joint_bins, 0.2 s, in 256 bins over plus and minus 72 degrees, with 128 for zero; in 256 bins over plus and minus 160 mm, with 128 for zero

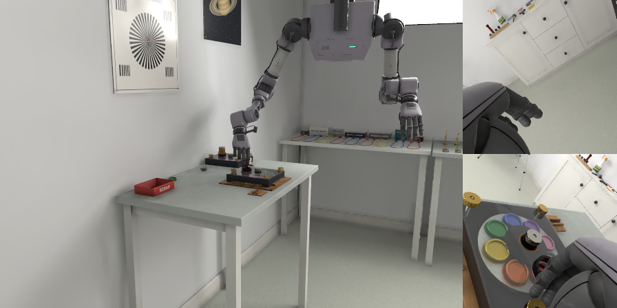R joints -21 28 96 45 -41 -33, 333 -388 60, 0 -3 -100, 90 43 -1, 25, tips 15 27 125, 22 67 126, 5 67 125, -11 40 66, -27 37 60. L joints -30 4 133 2 -66 3, 309 280 215, 0 0 -100, -100 0 0, 96, tips 15 12 123, 26 -105 124, 5 -107 125, -16 -106 122, -40 -102 103. Torso joints 677. Base. Camera 1988 88 434, -93 -30 -19, -31 95 0

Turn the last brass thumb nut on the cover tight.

139 134 118 157 104 79 67 128 128 128 128 128 128 128 128 128 128 128 128 128 128 128 128 128 128 128 128 128 255 128 128 128 128 128 128 128 128 128 128 128 128 128 128 128 128 128 128 128
